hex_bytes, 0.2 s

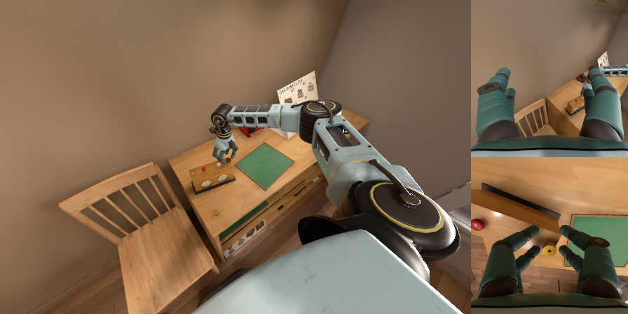R -44 542 479, 0 100 0, 70 0 72, 29, tips 18 -23 131, 19 23 131, -19 24 131, -19 -24 131. L -375 112 132, 7 14 99, 100 1 -7, 112, tips 19 66 131, 19 -66 131, -19 -66 131, -19 66 131. Base. Head -33 48. Camera 674, 0 75 66, 100 0 0

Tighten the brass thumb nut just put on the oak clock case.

7F67F78007FF806785BCC800800800800800800800800800800800800800800800800800800000800800800800800800800800800800800800800800800800800
